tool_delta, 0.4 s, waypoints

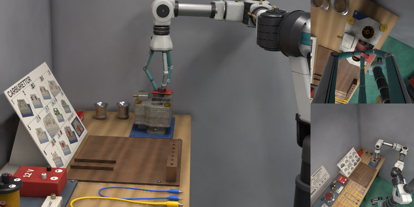R 29 489 1874, 0 100 -1, 98 0 -18, 12, tips 0 -12 199, 13 8 199, -8 5 199. Base. Camera 644, 1 28 96, 100 -2 0

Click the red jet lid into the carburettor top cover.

R516494521500501488488t500513495i481490493m518492493 B500500500
